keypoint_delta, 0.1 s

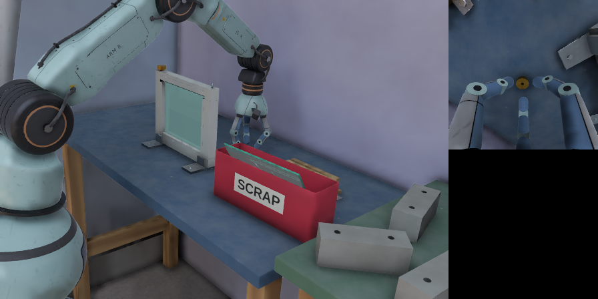R 94 470 1268, 0 100 1, -91 0 41, 38, tips 0 -27 147, 24 14 146, -23 14 146. Base. Camera 512, 2 36 93, 100 -5 0

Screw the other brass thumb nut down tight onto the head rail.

R500503501504500499496500503t500500500i500500500m500500500
